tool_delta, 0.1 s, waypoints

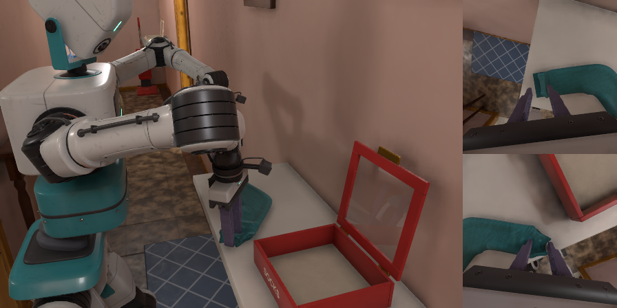R -15 551 790, 3 100 8, -37 8 -93, 41. L -54 507 1122, 0 100 0, 59 0 -81, 41. Base. Camera 566, -1 39 92, 100 4 0

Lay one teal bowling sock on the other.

R500490503500500500467 L500500500500499501500 B500500500
